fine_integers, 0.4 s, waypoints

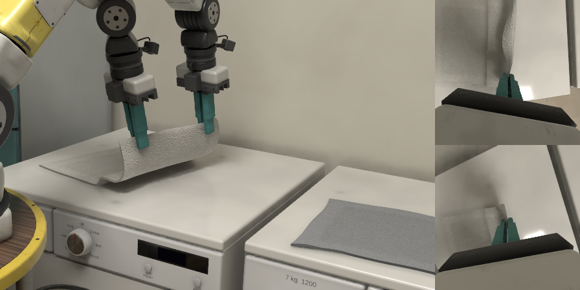R 707 -230 108, 20 -2 -98, -15 -99 -1, 6. L 513 -183 110, 22 -8 -97, -36 -93 -1, 5. Camera -547 -885 458, 86 43 -27, 46 -89 5
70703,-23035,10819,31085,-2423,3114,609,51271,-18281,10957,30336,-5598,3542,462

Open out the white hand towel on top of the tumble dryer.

69445,-28974,5561,30882,-3643,2997,717,49973,-24142,5677,30414,-5202,3378,0
